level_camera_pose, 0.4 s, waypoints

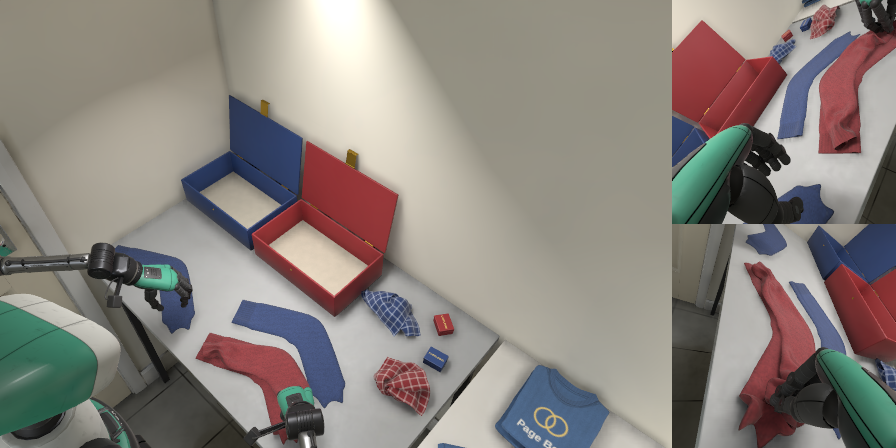R -115 1176 495, 0 100 -2, -30 2 95, 0, tips 14 47 124, 22 50 125, 1 51 126, -13 47 122, -27 49 109. L -423 1081 750, 0 100 1, -96 1 -28, 40, tips 15 -20 124, 21 -75 126, 4 -75 125, -12 -75 122, -28 -77 109. Base. Camera 1205, -1 73 69, 100 1 0
R471794374500600498470502595000t500500500i500500500m500500500r500500500l500500500 L394770438500600501404501472040t500500500i500500500m500500500r500500500l500500500 B500500500

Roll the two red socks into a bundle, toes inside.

R470790376502600492470508595000t506533483i496480490m504489494l499501500 Lt500501500r500501500
